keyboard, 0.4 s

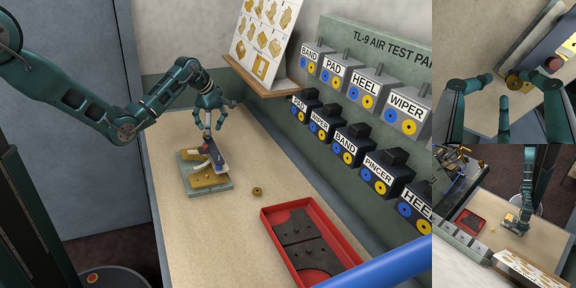R -17 528 851, 1 100 -1, -89 0 -45, 53, tips 0 -32 153, 35 20 154, -28 16 153. Base. Camera 655, 1 57 82, 100 -1 0

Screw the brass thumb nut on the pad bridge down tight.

> d2 s39 x7 B 0 0 0.1
